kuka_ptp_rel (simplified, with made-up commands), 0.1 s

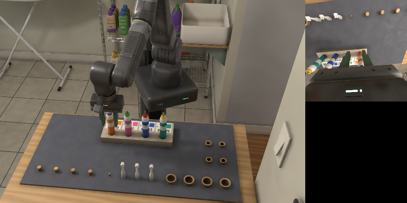R joints 39 32 86 0 62 -14, 390 -356 166, 0 0 -100, -43 -90 0, 36. Torso joints 504. Base. Camera 1273 -495 1026, -72 25 -65, 33 94 0

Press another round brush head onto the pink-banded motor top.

PTP_REL {A1 -1.48, A2 2.40, A3 -2.50, A4 0.00, A5 0.09, A6 1.48}
